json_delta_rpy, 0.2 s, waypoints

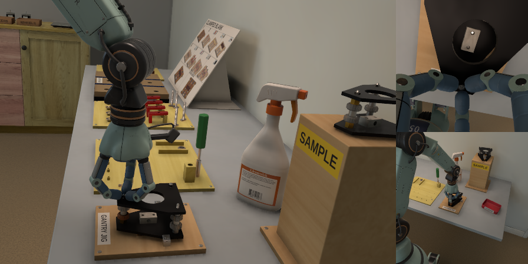R 368 -186 69, 0 0 -100, -43 -90 0, 11, tips 0 -14 133, 11 6 133, -12 7 133. Base. Camera 204 -803 440, 41 84 -34, 91 -40 10

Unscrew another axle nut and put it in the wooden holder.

{"arm": {"rotation": {"roll": 0.0, "pitch": 0.0, "yaw": -28.0}, "index": {"index_x": -0.2, "index_y": 0.0, "index_z": 0.1}, "middle": {"middle_x": -0.2, "middle_y": 0.7, "middle_z": 0.1}}, "base": {"forward": 0.0, "left": 0.2, "turn_left": 0.0}}
